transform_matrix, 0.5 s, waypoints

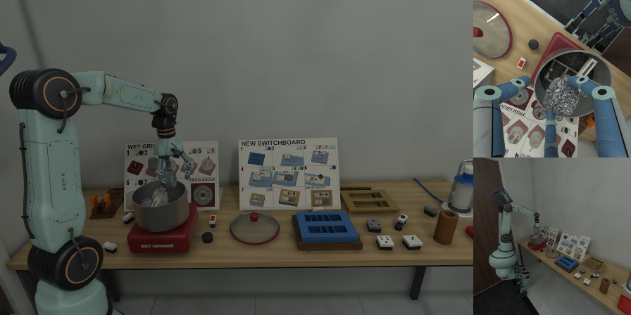R 362 -100 259, -1 0 -100, -18 98 0, 66, tips 0 -47 147, 34 16 149, -35 16 149. Base. Camera -480 -523 724, 89 21 -41, 20 -98 -5
matrix: -0.984 -0.180 -0.009 0.362 -0.180 0.984 0.001 -0.100 0.009 0.002 -1.000 0.259; gripper: 0.066; thumb: 0.000 -0.047 0.147; index: 0.034 0.016 0.149; middle: -0.035 0.016 0.149
base: 0.000 0.000 0.000

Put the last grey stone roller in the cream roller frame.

matrix: -0.985 -0.171 -0.011 0.364 -0.172 0.985 0.029 -0.103 0.005 0.031 -1.000 0.220; gripper: 0.051; thumb: 0.000 -0.047 0.146; index: 0.023 0.015 0.147; middle: -0.024 0.015 0.147
